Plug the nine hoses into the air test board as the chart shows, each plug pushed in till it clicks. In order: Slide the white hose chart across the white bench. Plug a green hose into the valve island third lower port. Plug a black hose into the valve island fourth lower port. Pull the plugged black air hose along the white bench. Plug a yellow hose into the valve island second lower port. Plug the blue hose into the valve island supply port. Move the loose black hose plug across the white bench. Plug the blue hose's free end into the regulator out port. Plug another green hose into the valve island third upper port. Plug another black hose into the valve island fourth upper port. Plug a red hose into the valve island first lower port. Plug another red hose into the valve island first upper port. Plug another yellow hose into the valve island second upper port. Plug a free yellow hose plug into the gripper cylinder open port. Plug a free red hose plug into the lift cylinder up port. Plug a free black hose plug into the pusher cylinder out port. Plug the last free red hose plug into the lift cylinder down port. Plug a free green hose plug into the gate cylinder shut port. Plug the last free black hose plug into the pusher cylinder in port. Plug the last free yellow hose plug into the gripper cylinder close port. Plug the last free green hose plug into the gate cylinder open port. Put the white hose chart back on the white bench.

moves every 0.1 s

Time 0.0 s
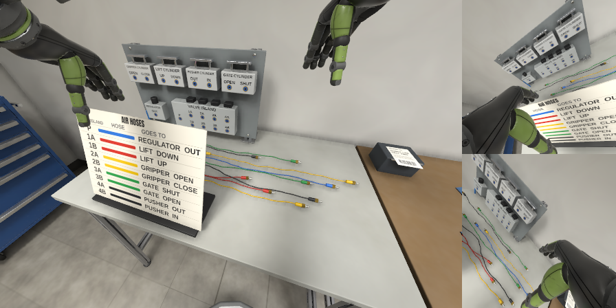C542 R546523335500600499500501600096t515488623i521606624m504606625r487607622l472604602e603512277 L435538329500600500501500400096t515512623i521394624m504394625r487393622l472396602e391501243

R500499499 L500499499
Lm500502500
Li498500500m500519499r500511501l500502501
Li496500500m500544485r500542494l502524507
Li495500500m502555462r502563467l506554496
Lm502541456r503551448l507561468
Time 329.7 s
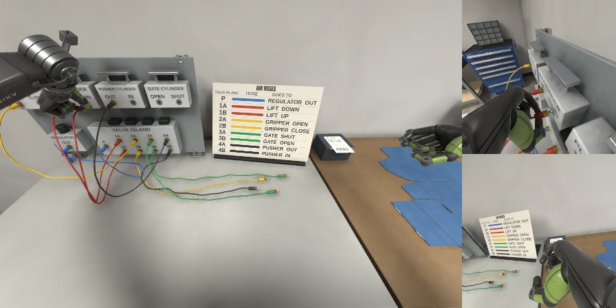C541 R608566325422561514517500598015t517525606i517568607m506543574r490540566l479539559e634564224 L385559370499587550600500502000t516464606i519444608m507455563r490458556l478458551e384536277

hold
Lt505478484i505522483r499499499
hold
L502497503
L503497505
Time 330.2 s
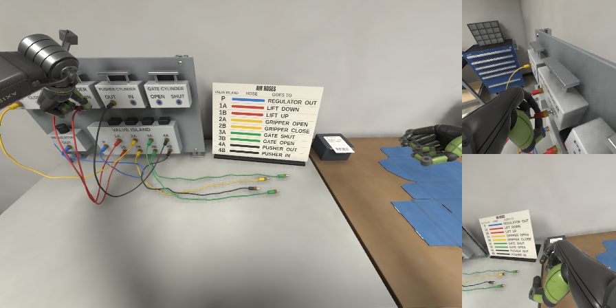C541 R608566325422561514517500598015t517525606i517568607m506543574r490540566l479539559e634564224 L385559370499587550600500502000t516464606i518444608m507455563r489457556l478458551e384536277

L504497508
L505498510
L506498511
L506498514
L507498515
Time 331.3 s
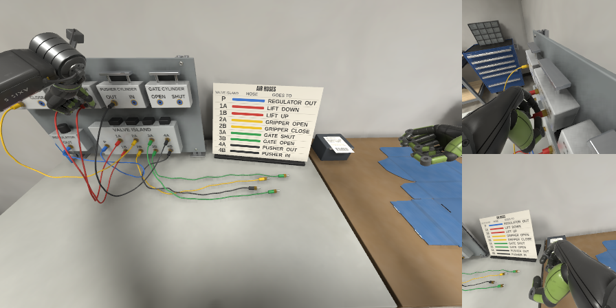C541 R608566325422561514517500598015t517525606i517568607m506543574r490540566l479539559e634564225 L386559374499587550600499503000t515463605i518443609m507455563r489457556l478458551e387536282

L504500503
L503499500
L502499499
L502499499
hold
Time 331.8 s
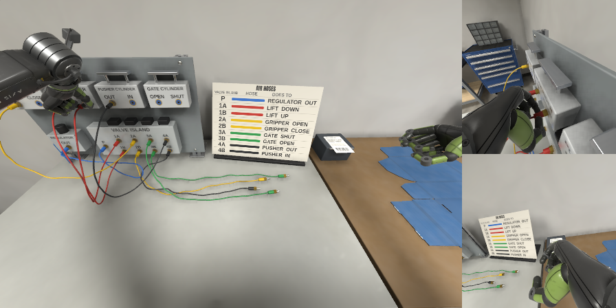C542 R608566324422561514517500598015t517525606i517568607m506543574r490540566l479539559e634564224 L386559372499586550600500502000t517463605i518443609m507455563r489457556l478458551e385536278

hold
L500499499500500500500 B500500500
hold
hold
hold
L500499499
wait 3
Lt502484491i504518489
Lt500495498i501506498
Lt500501500i500499500
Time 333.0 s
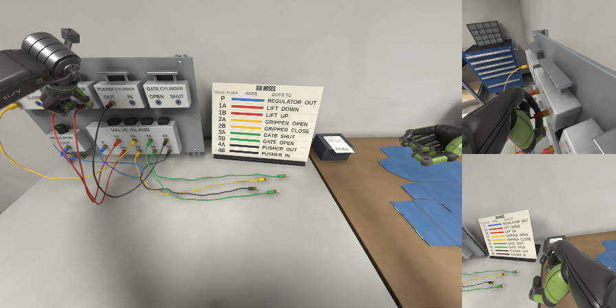C542 R608566324422561514517500598015t517525606i517568607m506543574r490540566l479539559e634564223 L385559372499587550600500502000t517464606i518443609m507455563r489457556l478458551e385536278

Lt500503500i500497500
Lt500505500i499494499m500500501r500500501
Lt500512500i499489498m500501505r500501502l500500503
Lt500509501i499490498m500501506r500502506l500501504
Lt501504500i500495499m500500506r500501504l501502506
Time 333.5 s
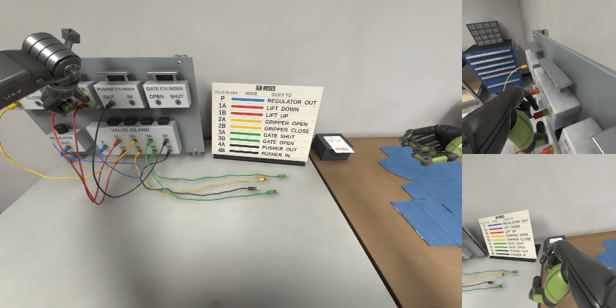C542 R608566324422561514517500598015t517525606i517568607m506543574r490540566l479539559e634564223 L386559372499587550600500502016t517475606i517432608m507456567r490458558l478459554e385536278

Lm500500506r501503504
L500495498t500499500i500502500m500500505r501502503l500500502
L501491495500501500500r500501503l500500502
L501485487500503500500r500500502
L501480478499504500500m500500501
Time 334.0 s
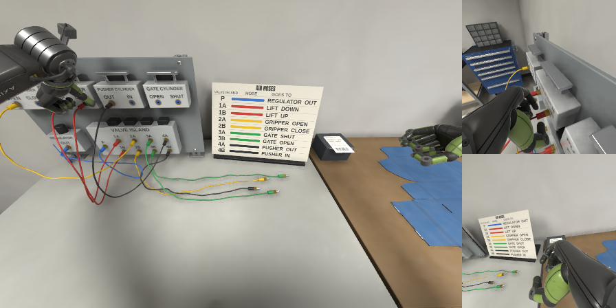C542 R608566324422561514517500598015t517525606i517568607m506543574r490540566l479539559e633564223 L386555369500587550600500500015t517474606i517432607m507456573r490461564l478460559e384535276

L506477470498507500500r500499502
L514479467498510500500l501501501
L528484472498511500500
L541489480497511500500
L552494487496512501500
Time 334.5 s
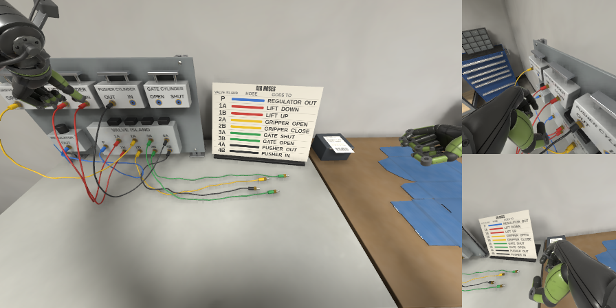C541 R608566325422561514517500599015t517525606i517568607m506543574r490540566l479539559e634564224 L398546355508588546599500483015t517474606i517432607m507456574r490460566l479461560e380533270

L558497491497512501500
L559498492497512500500e515487515
L559498492497512500500e518480513
L559497492497512501500e521477513
L559497492497512501500e524475512
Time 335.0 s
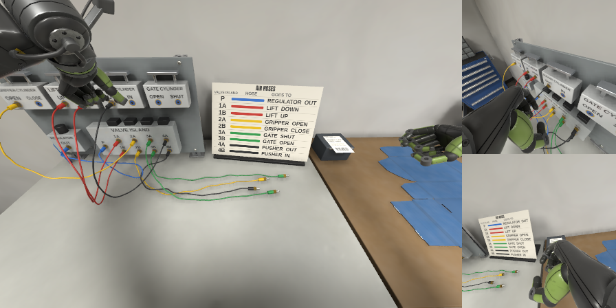C542 R608566325422561514517500598015t517525606i517568607m506543574r490540566l479539559e634564224 L431545350516591539592501461015t517474606i517432607m507456574r490460566l479461560e388524276

L558498492497512500500e526476512
L557500492498512501500e527482514
L555505492498512501500e527489517
L553512492498512501500e526494518
L549521493498512501500e524499519
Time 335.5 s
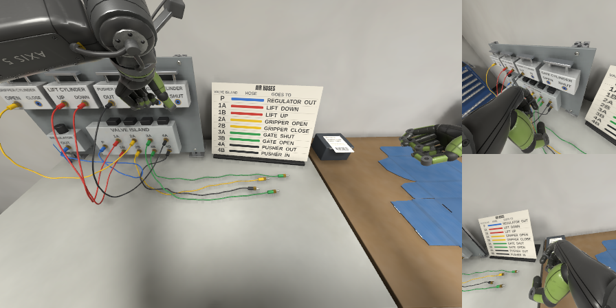C541 R608566324422561514517500598015t517525606i517568607m506543574r490540566l479539559e633564224 L462547345521593531581501442015t517474606i517432607m507456574r490460566l479461560e403515285

L546530494497512501500e524503520
L545535494498512501500
L545537494498512501500
L545538494498512501500
L544537494498512501500
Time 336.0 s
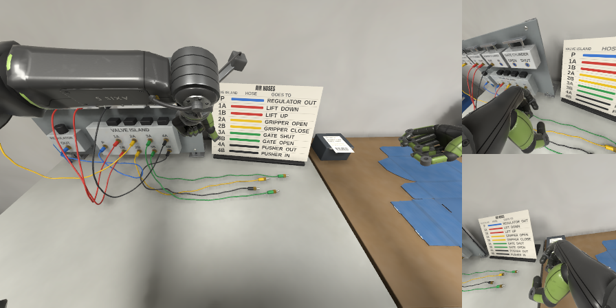C542 R607566324422561514517500598015t517525606i517568607m506543574r490540566l479539559e633564223 L488567342524595521566500425015t517474606i517432607m507456574r490460566l479461560e418519296

L544537494499512502500
L544537493499512502500
L545537493499512502500e537521518
L545537493499512501500e538524516
L545537494499512501500
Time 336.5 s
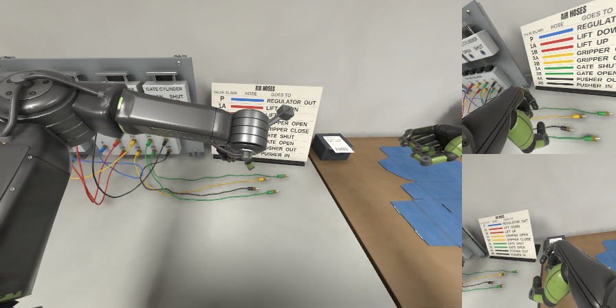C542 R607566324422561514517500598015t517525606i517568607m506543574r490540566l479539559e633564223 L513588338524596513547500412015t517474606i517432607m507456574r490460566l479461560e437530305

L544537494499512502500
L541536494499512502500
L536536495499512502500e529537507
L526535496500511502500e518547507
L515533498500511501500e507546505
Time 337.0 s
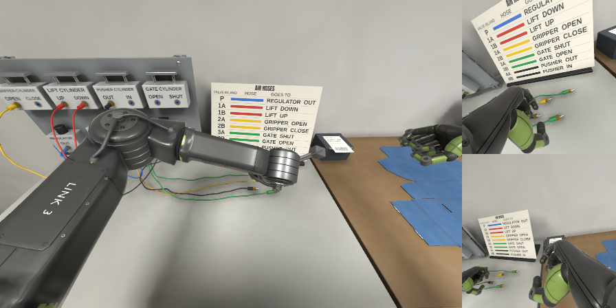C542 R607566324422561514517500598015t517525606i517568607m506543574r490540566l479539559e633564223 L534609335521598506526500404015t517474606i517432607m507456574r490460566l479461560e454547309

L506528499500510501500e500538503
L500522500500507501500e497527501
L499511499500504501500e498514500
hold
hold
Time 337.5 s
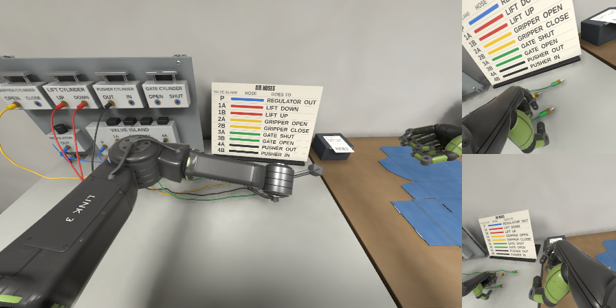C542 R607566324422561514517500599015t517525606i517568607m506543574r490540566l479539559e633564223 L536618334520598502515499401015t517474606i517432607m507456574r490460566l479461560e453559310

hold
L499500500
L499501501e500505500
Re500501499 L499502502e500510499
L499502503501501499500e500512499
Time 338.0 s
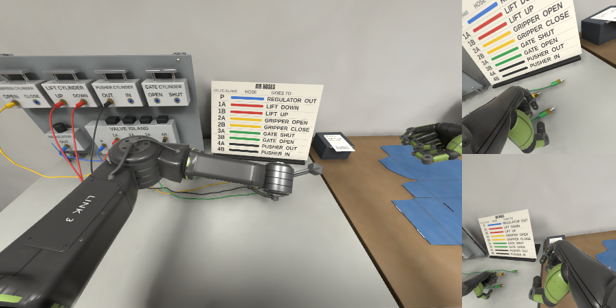C542 R607566324422561514517500598015t517525606i517568607m506543574r490540566l479539559e633564224 L536619335520598502515499401015t517474606i517432607m507456574r490460566l479461560e453560310

L499501503e500510499
L498504502e500512499
L499502502e501511499
L500501503500501500500e501509499
L499502503e500509499
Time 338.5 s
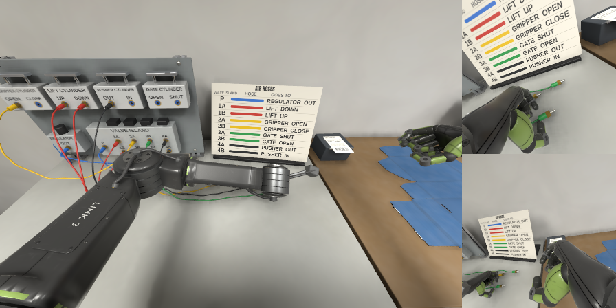C542 R607567324422561514517500598015t517525606i517568607m506543574r490540566l479539559e633564223 L536621337521598503514500401015t517474606i517432607m507456574r490460566l479461560e452567310

L499503502
L499503502
L500503501
L500503500
L499504499
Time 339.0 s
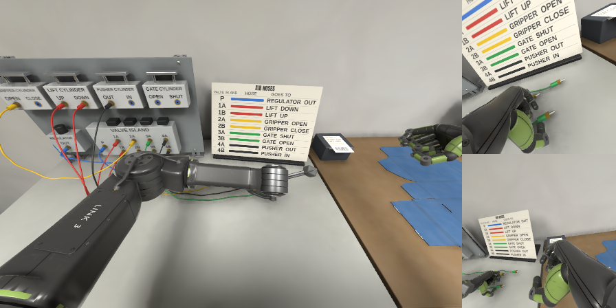C542 R607566324422561514517500598015t517525606i517568607m506543574r490540566l479539559e633564223 L536623338521598503513500401015t517474606i517432607m507456574r490460566l479461560e452569309

L499504499
L499504499e500506499
L499504499e500511498
L498504499e500511498
L499504499e500509498
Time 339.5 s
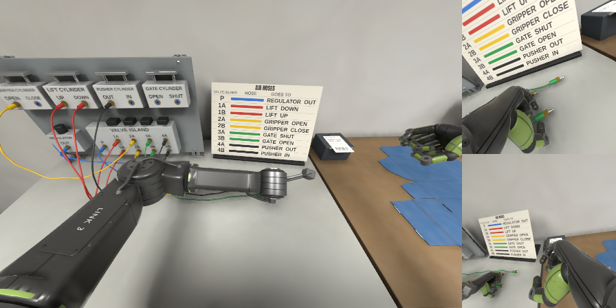C542 R607566324422561514517500598015t517525606i517568607m506543574r490540566l479539559e633564224 L536626338521598503513500401015t517474606i517432607m507456574r490460566l479461560e452573309

L499504499e501508498
L500504499
L499505499
L499499499
L499498500500500500500t501501502
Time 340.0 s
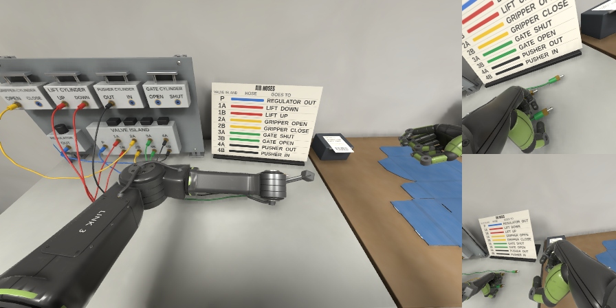C541 R607566325422561514517500599015t517525606i517568607m506543574r490540566l479539559e633564224 L536627338521598503513500401014t517474606i517432607m507456574r490460566l479461560e452575309

hold
L499499499
hold
hold
R499498499 Lt500495500i501504501
hold
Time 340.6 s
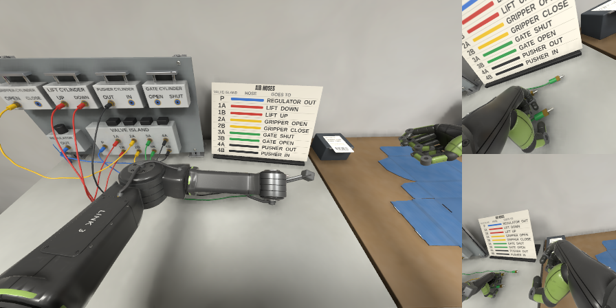C542 R607566325422561514517500598015t517525606i517568607m506543574r490540566l479539559e633564224 L536627338521598503513500401012t518472607i518434608m507456574r490460566l479461560e452574308

Li501505500
Li500505500
Li500505500
Lt500498500i500505500
Lt500497500i501505500
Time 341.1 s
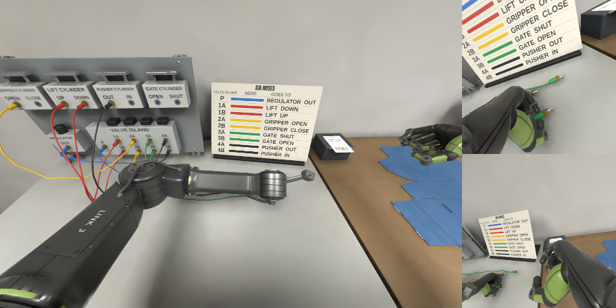C542 R607566325422561514517500598015t517525606i517568607m506543574r490540566l479539559e633564224 L536627338521598503513500401004t518468607i518441608m507456574r490460566l479461560e452574308

Lt500496500i501505500
Lt500498499i500501499
Lt501491495i502509494m500500498r500500498l500500498
Lt502483490i504516488m500500497r500500497l500500497
Lt503479487i505520485m500500497
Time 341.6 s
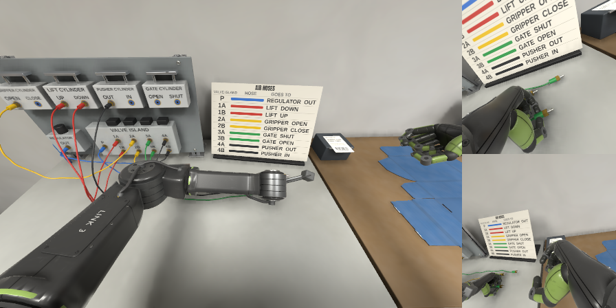C542 R607566325422561514517500598015t517525606i517568607m506543574r490540566l479539559e633564224 L536627338521598503513500401000t518465605i519444607m507456572r490460564l479461558e452574308

Lt502483490i503517488m500500497r500500497l501499497
Lt502486493i503515492m500500497r500500497
Lt501490496i502511495m500500497l501499498
L499496499t501492496i502510495m500500497r500500497l500500498
L499492499m500500497l500500498
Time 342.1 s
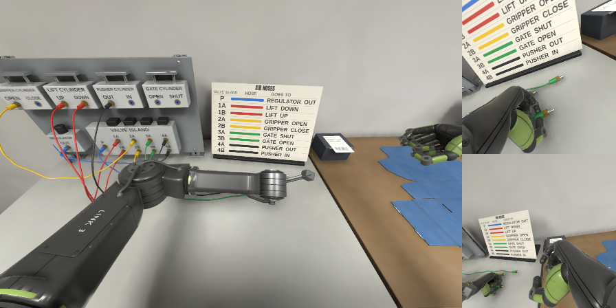C542 R607566324422561514517500599015t517525606i517568607m506543574r490540566l479539559e633564224 L536626338521598503513500401000t518465606i521444608m507456567r490460560l479460554e452574308

L499482499500497499500t501491495m500500497r500499497l500500498
L497472499499493498500
L492462499498490498500m500500497l500499498
L484456501498486498500m500499498r499499498e497470504
L473455502498484497500t502489494i499512492e487469504
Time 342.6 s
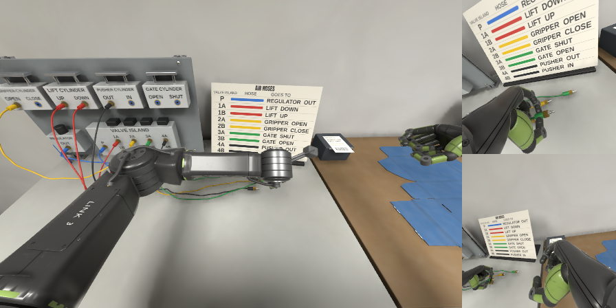C542 R607566324422561514517500598015t517525606i517568607m506543574r490540566l479539559e633564223 L532609339524597505531497405000t517465606i522444608m507456563r490459557l479459551e451566310

L464457503498483496500t503486493i500514491r499499499l500499499e480470503
L457460503498482496500t503484491i500516489r500498499e473466500
Re500499500 L453461504498482496500t504482489i502518487e469459497
L452462504498482496500t504480488i504519486e467457493
L452461504498482496500t504479487i505520485e468455489
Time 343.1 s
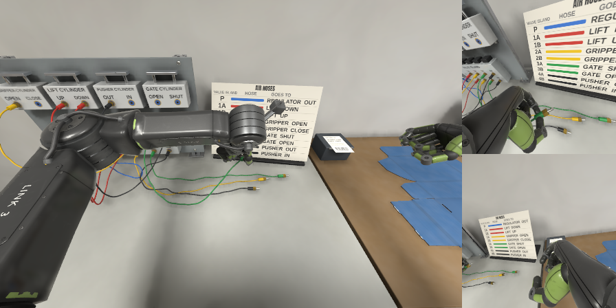C542 R607566324422561514517500599015t517525606i517568607m506543574r490540566l479539559e633564224 L508587342529595511560490421000t518465605i519445607m507455563r490457556l478458551e435545309

L452463504498482497500i505520485e469462486
L453462504499482496500e469463482
L453463503499483496500e471465479
L453462503499483496500e473469478
L453462504500482496500t502483491i504516489m500499499e476470476
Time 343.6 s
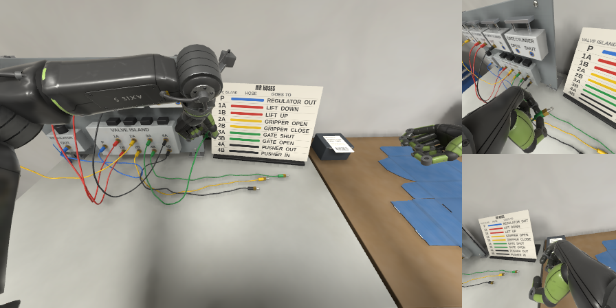C542 R607566324422561514517500599015t517525606i517568607m506543574r490540566l479539559e633564224 L483567345532593519582483445000t519465605i519445607m507455563r490457556l478458551e418526299

L453463504500482496500t502488494i503512492m500499498r500499499l500499499e479472475
L454464504500482497500t501490496i502510494e482475475
L458469505501482497500t501491496e487481479
L467479509501482496500m500500501l500501501e494484485
L476491513501483496500r500501501e501491494
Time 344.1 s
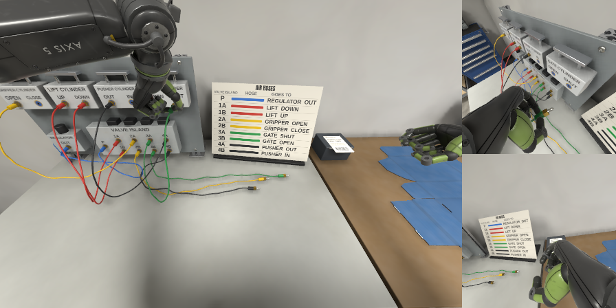C541 R608566325422561514517500599015t517525606i517568607m506543574r490540566l479539559e633564224 L462551350530590531594477476001t519466606i519445608m507454562r490456555l478458550e409514287

L487504517502483496500e507499504
L494514519502483497500
L498515518502485497500
L499512513501489498500
L499507506501494499500
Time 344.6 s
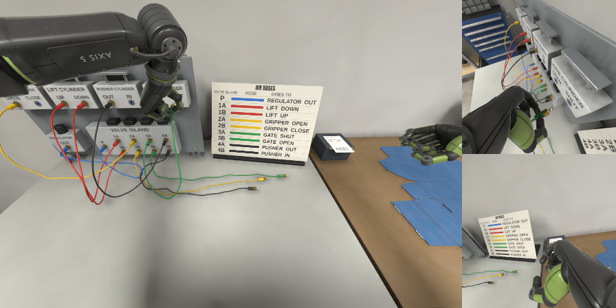C542 R608566324422561514517500598015t517525606i517568607m506543574r490540566l479539559e633564223 L459558359525588541596473500001t519466606i519445608m507454562r490457556l478458551e413516291

hold
hold
hold
hold
hold
